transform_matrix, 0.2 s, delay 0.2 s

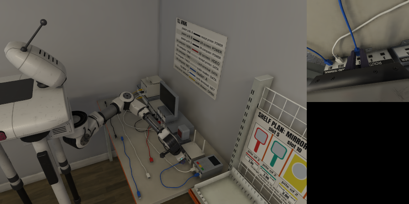R 794 -119 836, 42 0 -91, 0 100 0, 14. Base. Camera 280 -862 1850, 33 77 -55, 92 -39 0
matrix: -0.906 0.001 0.424 0.794 0.002 1.000 0.001 -0.119 -0.424 0.002 -0.906 0.836; gripper: 0.014
base: 0.000 0.000 0.000

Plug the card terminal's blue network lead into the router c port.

matrix: -0.889 -0.008 0.459 0.803 -0.005 1.000 0.007 -0.125 -0.459 0.004 -0.889 0.836; gripper: 0.000
